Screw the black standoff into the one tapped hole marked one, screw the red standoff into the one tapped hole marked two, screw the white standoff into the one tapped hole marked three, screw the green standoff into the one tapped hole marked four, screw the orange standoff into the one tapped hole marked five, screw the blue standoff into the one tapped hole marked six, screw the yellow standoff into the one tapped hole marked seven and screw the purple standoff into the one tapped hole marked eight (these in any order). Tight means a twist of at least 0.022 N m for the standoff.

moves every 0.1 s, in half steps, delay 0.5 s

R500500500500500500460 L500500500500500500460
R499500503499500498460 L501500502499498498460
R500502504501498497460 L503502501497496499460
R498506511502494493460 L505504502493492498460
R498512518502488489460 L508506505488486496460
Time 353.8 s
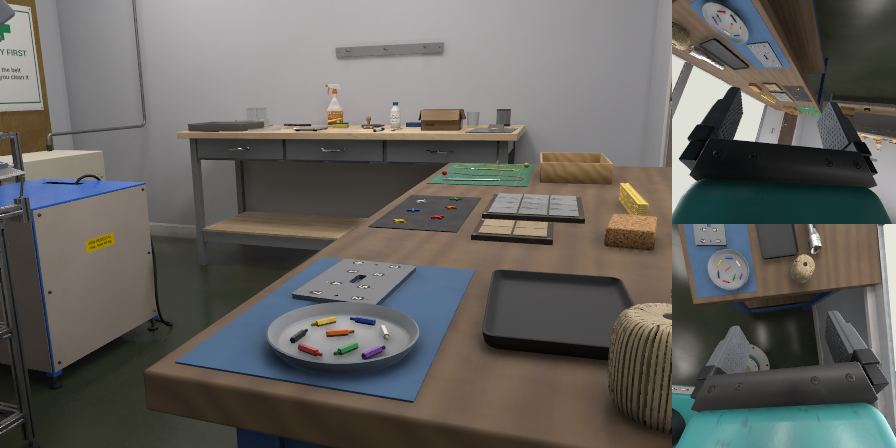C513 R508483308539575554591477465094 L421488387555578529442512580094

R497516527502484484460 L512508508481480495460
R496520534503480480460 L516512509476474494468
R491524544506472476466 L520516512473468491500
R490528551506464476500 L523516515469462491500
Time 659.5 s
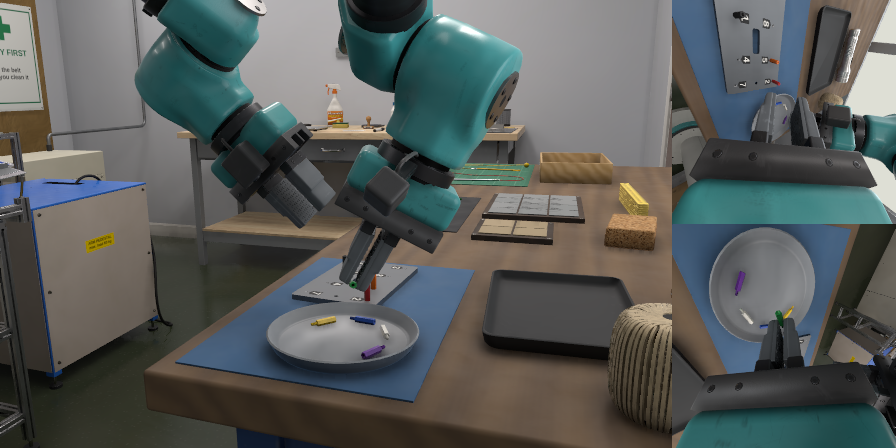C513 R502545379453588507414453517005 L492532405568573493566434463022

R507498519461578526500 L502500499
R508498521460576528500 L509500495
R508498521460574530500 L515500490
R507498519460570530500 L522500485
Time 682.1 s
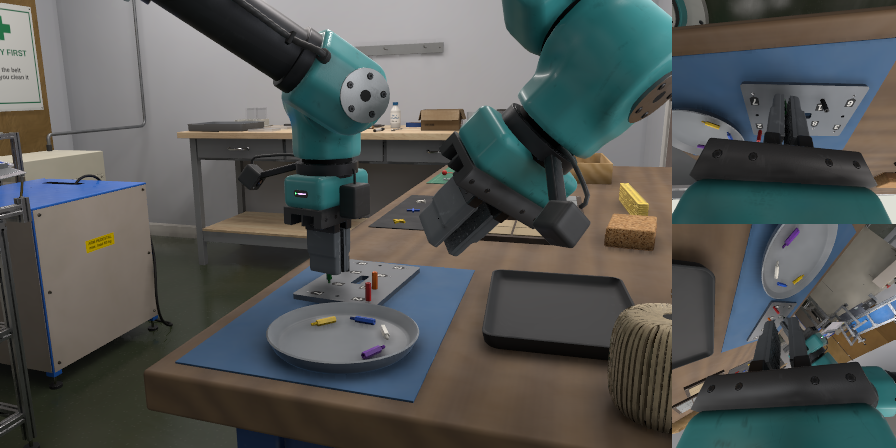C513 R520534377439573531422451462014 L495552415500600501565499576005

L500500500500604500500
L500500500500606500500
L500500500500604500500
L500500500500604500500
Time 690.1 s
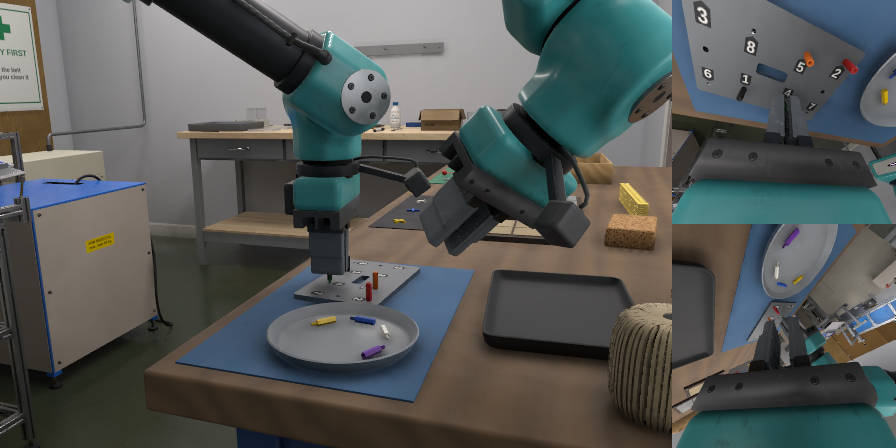C513 R520534377439573531422451462014 L495552415500600501465501406005

L500500500500604500500
L500500500500606500500
L500500500500606500500
L500500500498594501500
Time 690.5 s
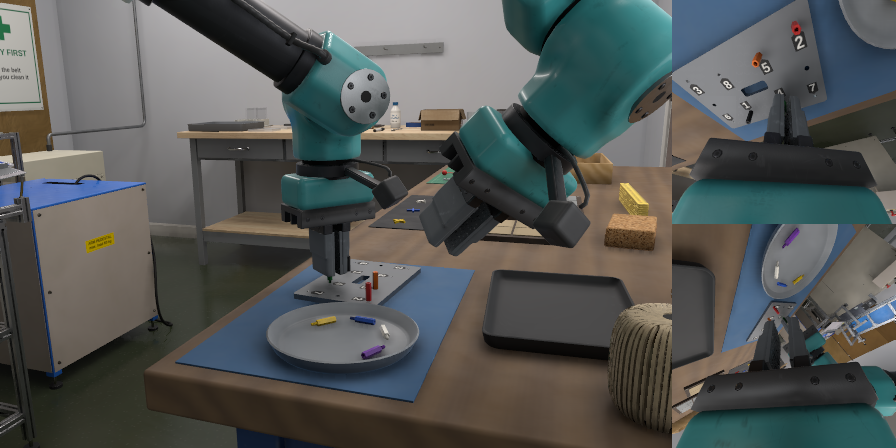C513 R520534377439573531422451462014 L495552415500600500409500459005

L500500500500570500500
L500500500500542500500
L500500500500518500500
hold
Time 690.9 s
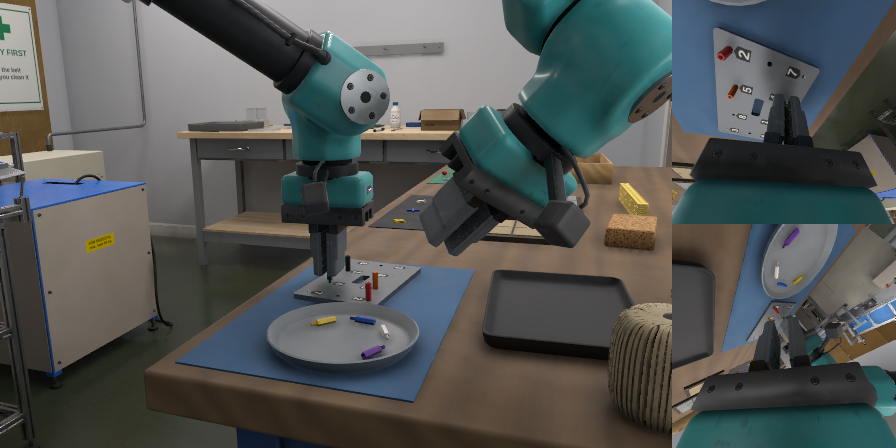C513 R520534377439573531422451462014 L495552415500600501404500528005

hold
L500500500500482500510
L500500500500458500508
L500500500500430500500
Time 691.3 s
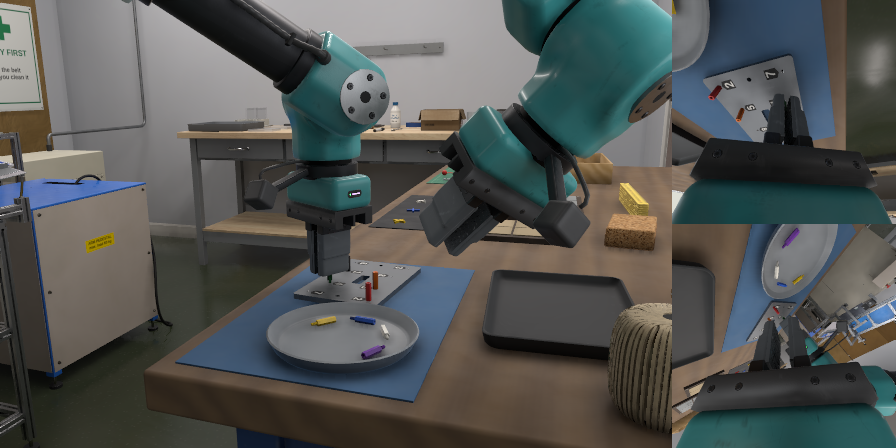C513 R520534377439573531422451462014 L495552415500600501440500580005

L500500500500406500500
L500500500500396500500
L500500500500394500500
L500500500500394500500
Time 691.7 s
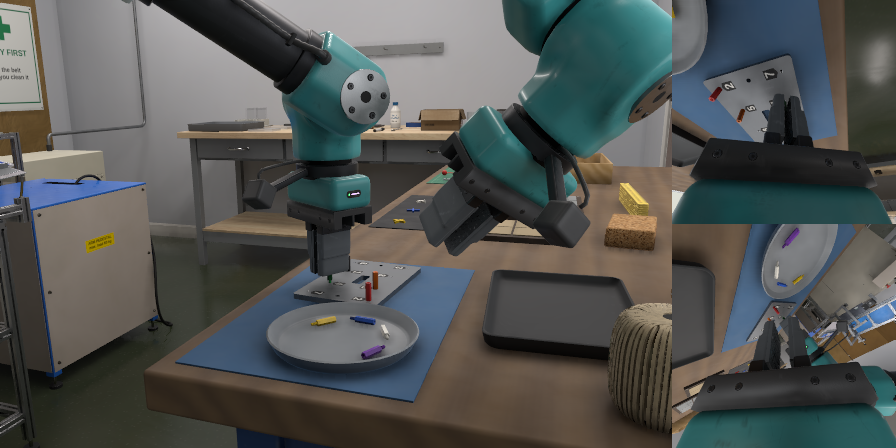C513 R520534377439573531422451462014 L495552415500600501437500578008

L500500500500394500500
L500500500500394500500
L500500500500394500500
L500500500500396500500
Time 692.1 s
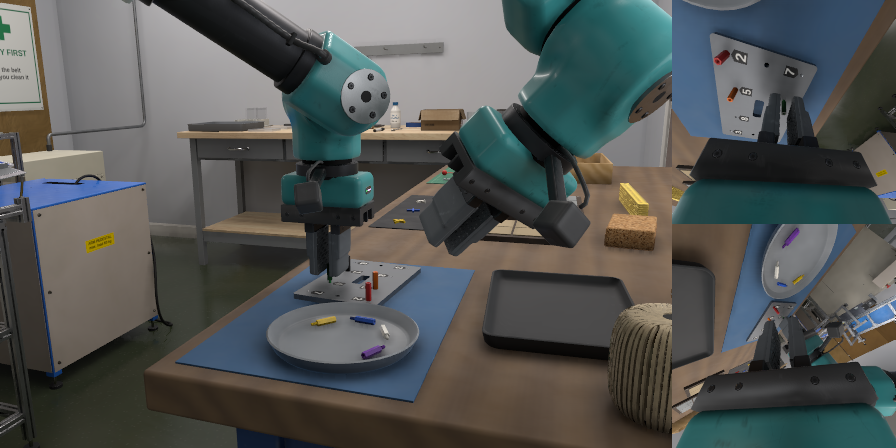C513 R520534377439573531422451462014 L495552415500600500406500534013

L500500500500394500500
L500500500500396500500
L500500500501394502500
L500500500501396502500
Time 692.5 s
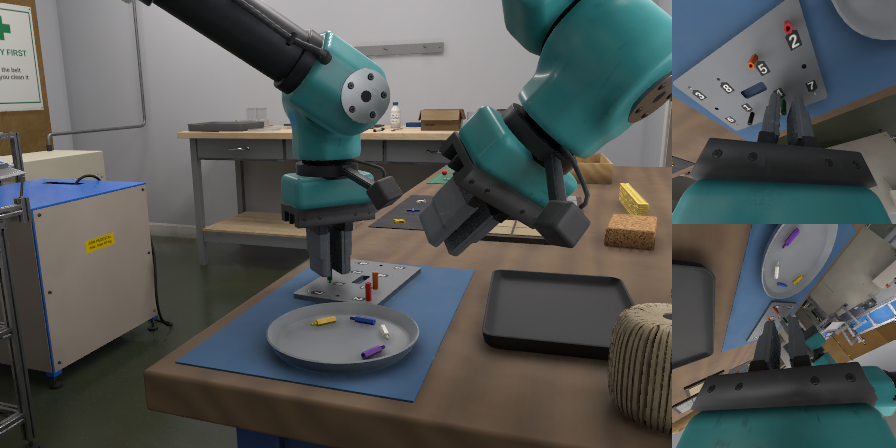C513 R520534377439573531422451462014 L495552415500600500415500448013

L500500500502396499500
L500500500502394499500
L500500500500394500500
L500500500499396498500
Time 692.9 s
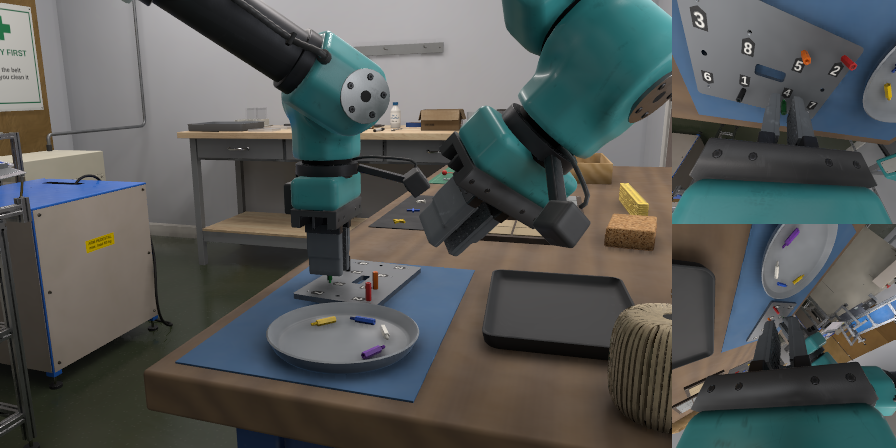C513 R520534377439573531422451462014 L495552415500600500478500402013

L500500500499396498500
L500500500500396500500
L500500500500396500500
L500500500500394500500
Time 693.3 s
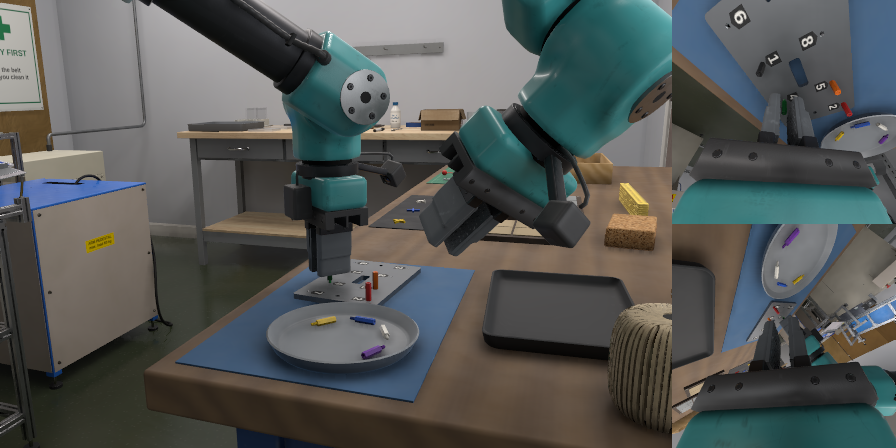C513 R520534377439573531422451462014 L494552415500600501555501416013

L500500500500394500500
L500500500500394500500
L500500500502396499500
L500500500502394499500
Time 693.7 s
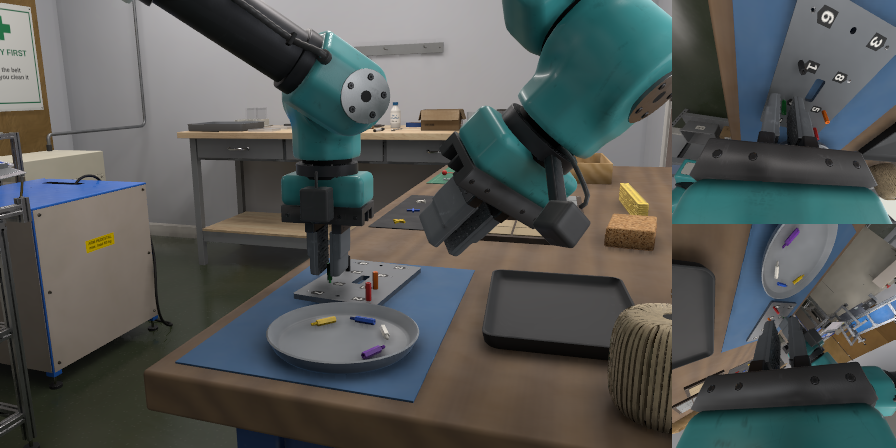C513 R520534377439573531422451462014 L495552415500600500595500470013

L500500500500396500500
L500500500500398500500
L500500500500414500500
L500500500500438500496
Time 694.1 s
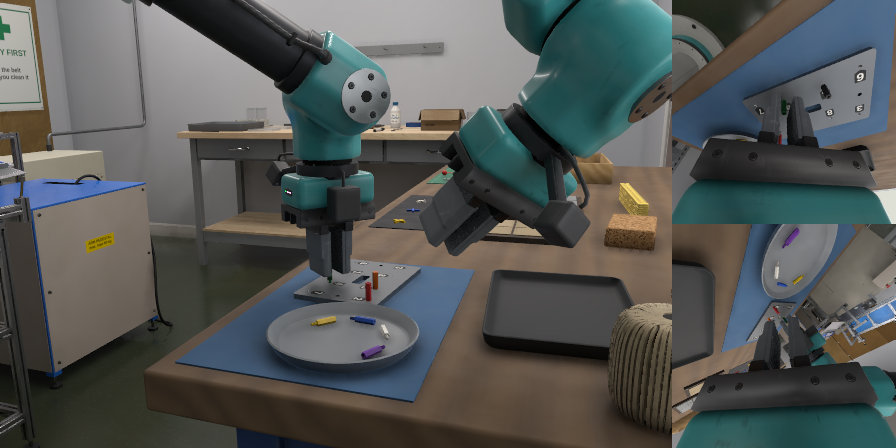C513 R520534377439573531422451462014 L495552415500600500583500556013

L500500500500478500500
L500500500500520500497
L500500500500560500500
L500500500500588500500
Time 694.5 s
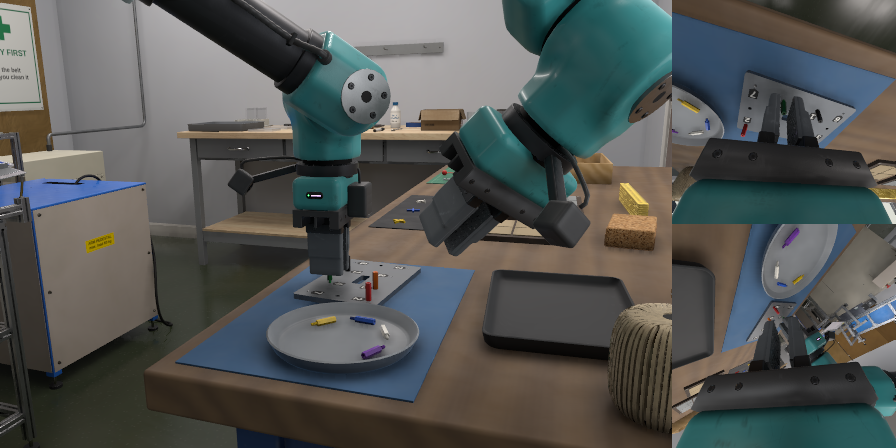C513 R520534377439573531422451462014 L495552415500600501518499598013

L500500500500602500500
L500500500500604500500
L500500500500604500500
L500500500498606501500
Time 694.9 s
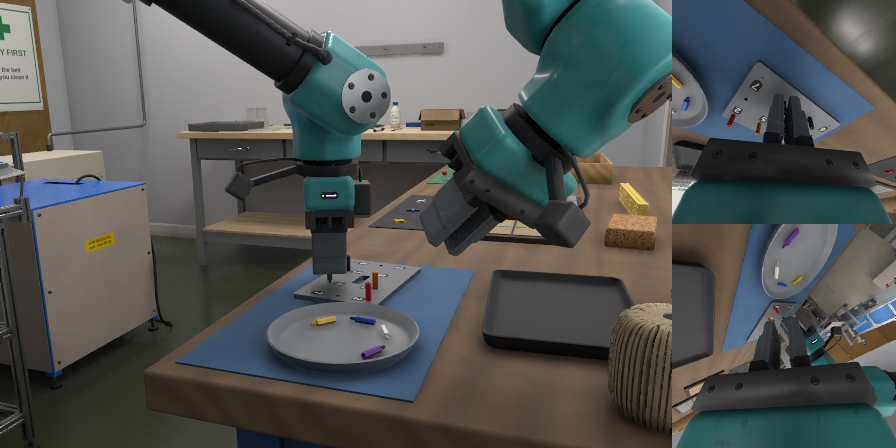C513 R520534377439573531422451462014 L495552415500600500494500600006

L500500500498604501500
L500500500500602500500
L499500498500604500500
L500500500500606500500
